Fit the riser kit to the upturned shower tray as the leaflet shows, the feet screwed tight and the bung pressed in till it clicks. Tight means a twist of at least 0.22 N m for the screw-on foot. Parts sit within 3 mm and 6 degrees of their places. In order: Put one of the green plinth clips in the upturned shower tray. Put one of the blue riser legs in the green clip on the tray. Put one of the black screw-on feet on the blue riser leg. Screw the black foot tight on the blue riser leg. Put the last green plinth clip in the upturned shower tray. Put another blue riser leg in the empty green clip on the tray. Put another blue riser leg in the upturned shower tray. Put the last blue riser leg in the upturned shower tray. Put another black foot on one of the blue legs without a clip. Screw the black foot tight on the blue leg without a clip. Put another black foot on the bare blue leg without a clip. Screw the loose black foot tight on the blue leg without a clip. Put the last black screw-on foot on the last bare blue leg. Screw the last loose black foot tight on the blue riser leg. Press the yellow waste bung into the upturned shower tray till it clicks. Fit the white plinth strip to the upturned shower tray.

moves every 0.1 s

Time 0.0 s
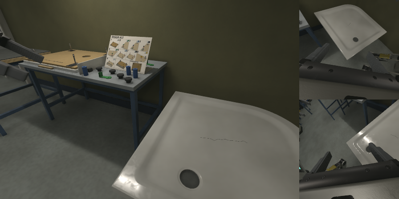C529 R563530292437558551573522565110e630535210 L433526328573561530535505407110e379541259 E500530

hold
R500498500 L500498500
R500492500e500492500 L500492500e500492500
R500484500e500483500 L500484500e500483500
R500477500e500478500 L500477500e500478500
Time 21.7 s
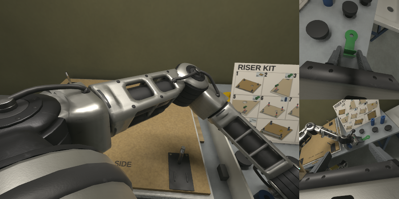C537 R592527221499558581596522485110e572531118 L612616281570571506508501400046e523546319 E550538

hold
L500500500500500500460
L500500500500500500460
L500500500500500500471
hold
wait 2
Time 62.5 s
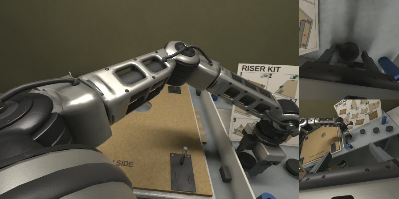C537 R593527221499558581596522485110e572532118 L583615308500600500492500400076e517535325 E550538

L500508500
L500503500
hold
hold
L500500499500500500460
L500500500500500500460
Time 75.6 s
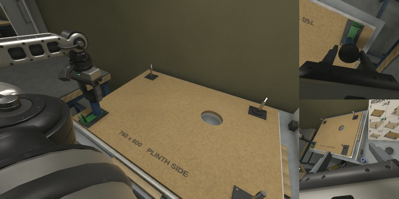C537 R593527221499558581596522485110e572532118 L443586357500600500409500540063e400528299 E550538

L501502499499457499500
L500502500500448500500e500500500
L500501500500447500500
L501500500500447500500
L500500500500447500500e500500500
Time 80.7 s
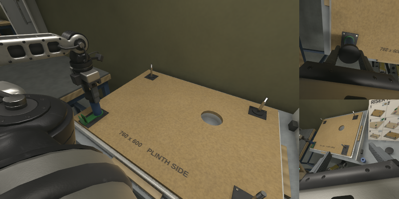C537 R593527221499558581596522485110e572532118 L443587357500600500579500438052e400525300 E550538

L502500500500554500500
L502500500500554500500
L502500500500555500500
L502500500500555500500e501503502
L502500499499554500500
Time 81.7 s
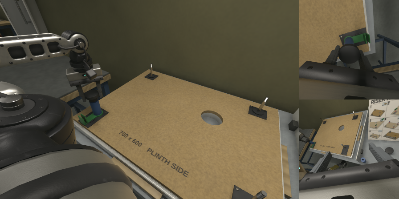C537 R593527221499558581596522485110e572532118 L443586357500600500406500465052e400526299 E550538

L502500498499554500500
L502500498499554500500
L501500498499549500500
L501500498500530500500e500503500
hold
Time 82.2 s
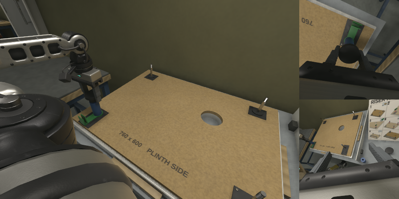C537 R593527221499558581596522485110e572532118 L443587357500600500412500548052e400528299 E550538

hold
L500500500
hold
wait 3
L500500500500500500514
L500500500500500500511
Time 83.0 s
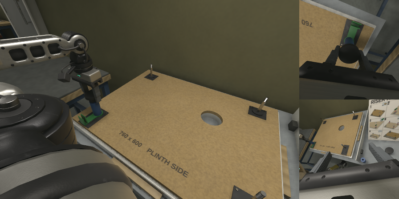C537 R593527221499558581596522485110e572532118 L443587357500600500413500549063e400528300 E550538

hold
hold
L500500499500490500500
L501500499500469500500
L501500499499453500500e500498500
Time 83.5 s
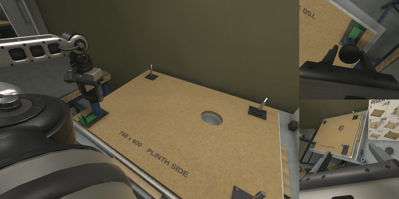C537 R593527221499558581596522485110e572532118 L443587357500600500402500520063e400528299 E550538

L500500499499448500500
L500500500500447500500e500500500
L500500500500447500500
L500500500500447499500
L500500501500446499500e500501500
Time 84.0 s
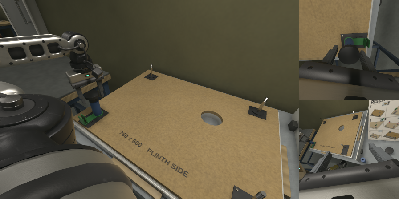C537 R593527221499558581596522485110e572532118 L443587357501600500430500429063e400527299 E550538

L500500500500446500500
L500500500500447500500
L500500500500447500500e500497499
L500500500500447500500
L500500500500447500500e500500500
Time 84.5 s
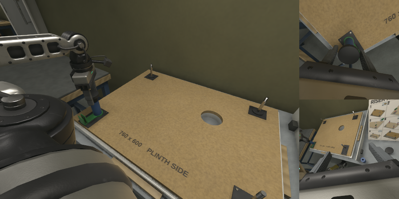C537 R593527221499558581596522485110e572532118 L443587357500600500523500403063e400526299 E550538

L500500500500447500500
L501500500500447499500
L500500500500447499500e500498499
L500500500500447500500
L500500500500446500500e500500500
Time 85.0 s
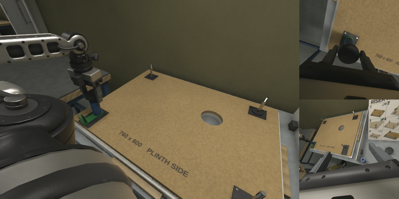C537 R593527221499558581596522485110e572532118 L443587357500600501594500467063e400525299 E550538

L501500500500447500500
L500500500500447500500
L500500500500447500500e500499500
L500500500500447500500
L500500500500447499500
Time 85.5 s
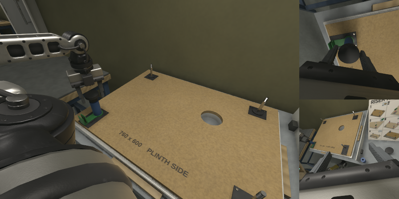C537 R593527221499558581596522485110e572532118 L444587357500600501579500562063e400524299 E550538

L500500500500446499500e500499500
L499500500500446500500
L500500500500447500500
L500500500500447500500e501499501
L500500500500447500500
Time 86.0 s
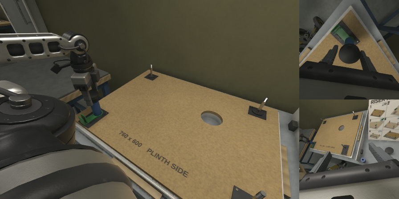C537 R593527221499558581596522485110e572531118 L443587357499600501490499599063e400522300 E550538

L500500500500457499500
L500500500500478499500
L500500500500494500500
hold
hold
L500500500500500500484
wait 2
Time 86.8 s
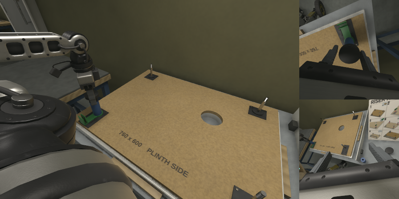C537 R593527221499558581596522485110e572532118 L443587357499600501461499592063e401522300 E550538

hold
hold
hold
hold
hold
L501500499499510500500
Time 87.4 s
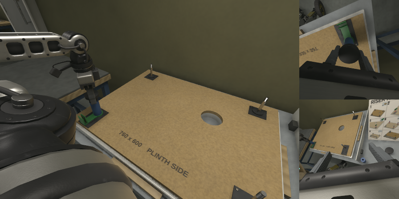C537 R593527221499558581596522485110e572532118 L443587357499600501462499593052e401522300 E550538

L500500499499531500500e499504500
L500500499499547500500
L500500499499553501500
L500500499499553501500e500503501
L500500500499553501500
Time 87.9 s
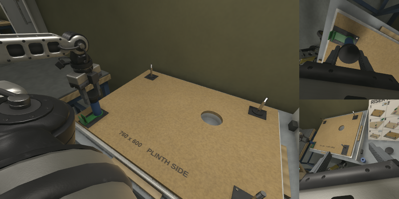C537 R593527221499558581596522485110e572532118 L443587357499600501548499588052e400523299 E550538

L500500500499553501500
L500500500499553501500e500502501
L500500500499553501500
L501500500499553501500e500504502
L501500500500553502500
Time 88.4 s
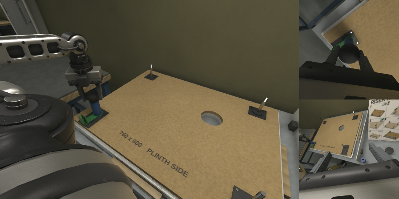C537 R593527221499558581596522485110e572532118 L443587357500600500600500507052e400525299 E550538

L501500500500553502500
L501500500500553502500e500503501
L501500500500553501500
L502500501500553501500
L502500500501553501500e501502502
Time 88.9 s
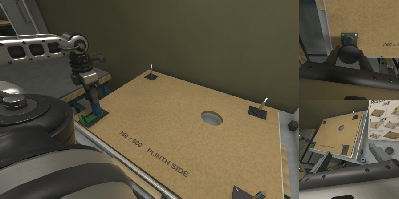C537 R593527221499558581596522485110e572532118 L443587357499600500561500420052e400525299 E550538

L502500500501553501500
L502500500501553500500
L502500500501554500500e500503500
L502500500500554500500
L502500500500553500500
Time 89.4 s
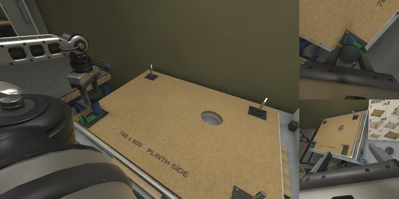C537 R593527221499558581596522485110e572532118 L443587357499600500466500406052e400526299 E550538

L502500499500553500500e500502500
L502500499500553500500
L502500499500553500500e499504499
L502500499500553500500
L502500499499553500500
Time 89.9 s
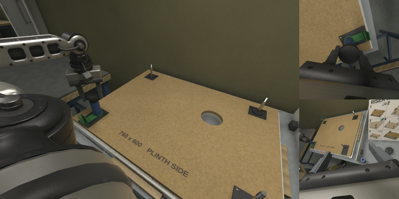C537 R593527221499558581596522485110e572532118 L443587357500600501403500478052e400527299 E550538

L502500498499553501500e500502501
L502500498500553501500
L501500498500543501500
L501500498500523501500
hold
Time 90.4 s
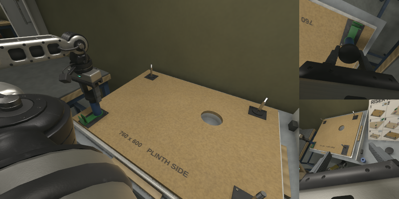C537 R593527221499558581596522485110e572532118 L443587357500600501411500546052e400527299 E550538

hold
L500500500500500500500
hold
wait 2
L500500500500500500514
L500500500500500500511
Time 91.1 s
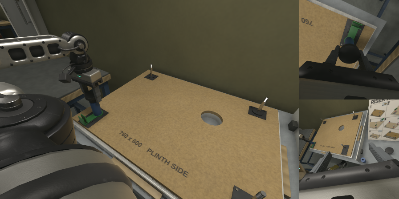C537 R593527221499558581596522485110e572532118 L443587357501600500411500546054e400527299 E550538

hold
hold
L500500500500499500500
L500500499500483501500
L501499499499462501500
L501499499499450500500e501500502
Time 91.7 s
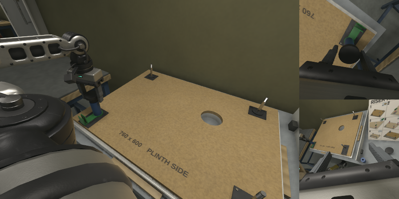C537 R593527221499558581596522485110e572532118 L443587357500600500404499529063e400526300 E550538

L500500500500447499500
L500500500500446499500
L500500500500446500500e500499500
L500500500500447500500
L500500500500447499500
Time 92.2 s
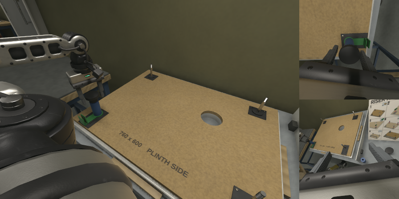C537 R593527221499558581596522485110e572532118 L443587357500600500424500435063e400526300 E550538

L500500500500446499500e500499499
L500500500499446499500
L500500500499447500500
L500500500500447500500e500500500
L501500500500447500500
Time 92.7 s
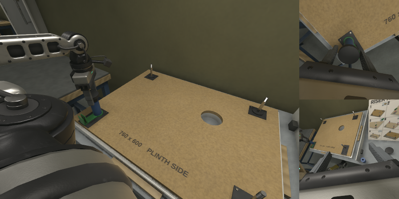C537 R593527221499558581596522485110e572532118 L443587357501600500524500403063e400525299 E550538

L500500500500447499500
L500500500500447499500
L500500500500446500500e499499498
L500500500499446500500
L500500500499447499500
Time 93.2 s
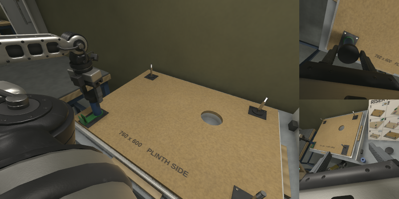C537 R593527221499558581596522485110e572532118 L444587357501600501595499469063e400523299 E550538

L500500500500447500500e500499500
L500500500500447500500
L500500500500447499500
L500500500500446500500
L500500500499446500500e501499502
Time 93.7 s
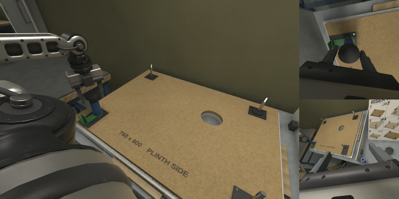C537 R593527221499558581596522485110e572532118 L443587357500600502577499563063e400521299 E550538

L500500500499447499500
L500500500500447499500
L500500500500446500500e501498501
L500500500499446500500
L500500500499447499500
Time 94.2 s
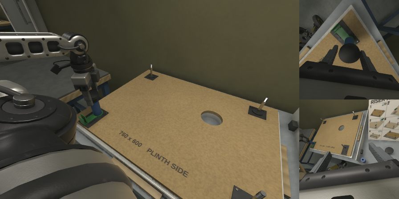C537 R593527221499558581596522485110e572532118 L443587357500600501487499599063e401521299 E550538

L500500500500463500500
L500500500500484500500
L500500500500497500500
hold
L500500500500501500484
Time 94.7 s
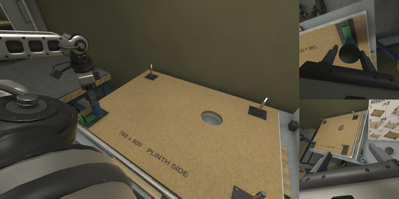C537 R593527221499558581596522485110e572532118 L443587357500600501455499589063e401519300 E550538

hold
hold
L500500499500500500500
L500500499500501500495
L500500499500516500500e499505500
L500500499500537500500
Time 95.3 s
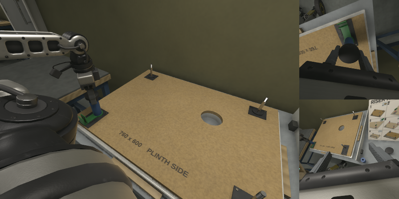C537 R593527221499558581596522485110e572532118 L443587357500600501464499593052e401520299 E550538

L500500499500550500500
L500500499500554501500e499503499
L500500500500554501500
L500500500500553501500
L500500500500553501500e499504500
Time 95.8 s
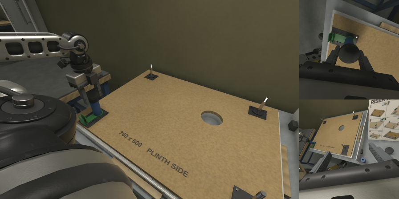C537 R593527221499558581596522485110e572532118 L443587357500600501549499587052e401521299 E550538

L500500500500554501500
L501500500500554501500
L501500500500554501500e500503501
L501500501500554501500
L501500501500554501500
